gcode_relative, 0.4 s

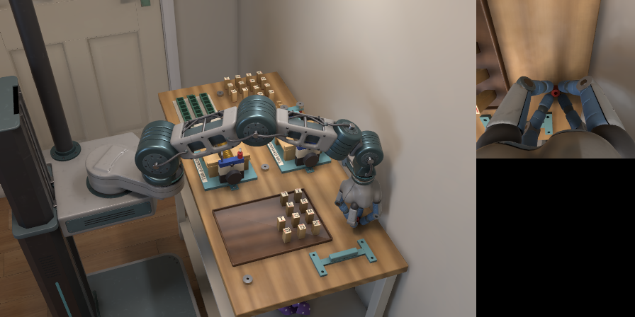R 683 -302 24, 5 0 -100, 69 -72 4, 19, tips 0 -19 158, 20 0 157, 0 20 157, -19 0 158. Base. Camera 52 -1112 1141, 24 70 -68, 95 -32 0

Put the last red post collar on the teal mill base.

G91 G1 X-0.5 Y0.3 Z-3.0 A0.0 B0.0 C0.0 S0.0
M100 (thumb) 0.0 8.4 -3.8
M100 (index) -11.6 0.0 -4.9
M100 (middle) 0.0 -11.5 -4.8
M100 (ring) 11.6 0.0 -5.8
